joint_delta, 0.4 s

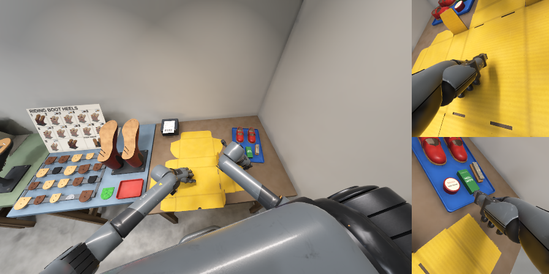R joints -8 23 -26 104 -5 -96 112, 406 -289 94, -1 22 -97, 6 -97 -22, 0, tips 67 95 79, 27 81 105, 6 85 111, -16 79 106. L joints 16 23 -57 84 34 -47 -16, 438 22 9, -5 14 -99, -41 90 15, 0, tips 67 -95 79, 27 -81 105, 6 -85 111, -16 -79 106. Torso joints 837. Base. Head -17 52. Camera 118 -22 805, 59 -18 -78, -30 -95 0

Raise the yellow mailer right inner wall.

R430505525474496578520500i500500500m500500500r500499500 L512487492466508488498500t500500500i500500500m500488506r500500500 T499 B500500500 E501500
